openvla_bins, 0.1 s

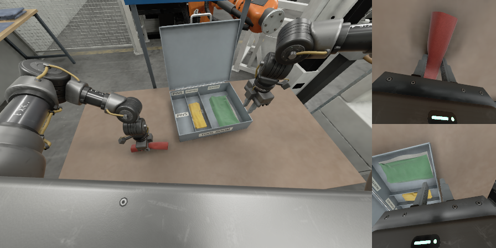R 283 -75 582, -1 53 85, 25 82 -51, 30. L -210 120 698, 0 53 85, -11 -84 52, 33. Base. Head 2 58. Camera 1496, 0 -53 -85

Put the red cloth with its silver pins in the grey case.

128 128 128 128 128 128 69 128 126 126 128 128 128 55 128 128 128 128 128
